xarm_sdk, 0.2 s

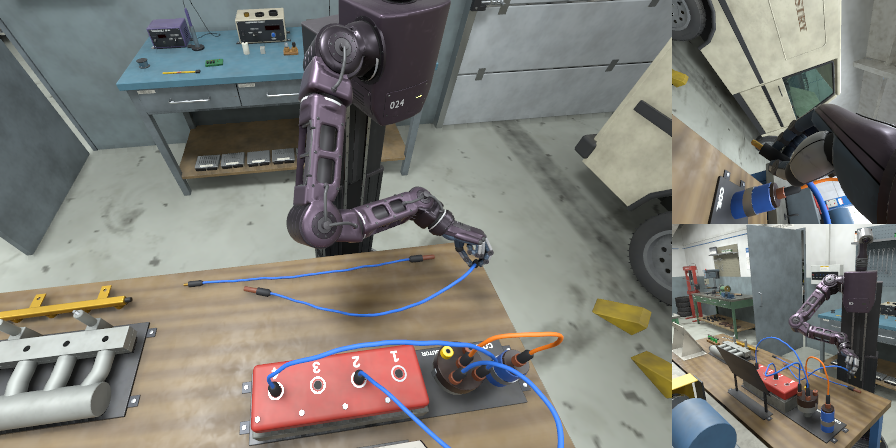R 428 18 187, 63 -2 -78, 54 73 42, 8, tips 13 29 104, 19 50 105, 5 49 104, -8 36 47, -18 35 43. Base. Camera 588 -464 803, -54 33 -77, 52 85 -1
arm.set_servo_cartesian([427.9, 18.4, 187.1, 151.8, 27.9, 129.1])
arm.set_gripper_position(88)
arm.move_thumb(12.8, 28.7, 104.1)
arm.move_index(19.1, 50.2, 105.5)
arm.move_middle(4.9, 49.1, 103.6)
arm.move_ring(-8.3, 35.9, 47.2)
arm.move_little(-18.1, 34.8, 42.7)
base.move(0.0, 0.0, 0.0)

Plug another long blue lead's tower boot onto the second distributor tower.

arm.set_servo_cartesian([429.1, 13.8, 186.8, 151.7, 27.7, 129.1])
arm.set_gripper_position(0)
arm.move_thumb(12.6, 45.8, 97.3)
arm.move_index(17.7, 39.5, 101.5)
arm.move_middle(4.7, 43.4, 100.8)
arm.move_ring(-8.4, 36.1, 47.1)
arm.move_little(-17.8, 34.8, 42.6)
base.move(7.4, -44.0, -0.9)
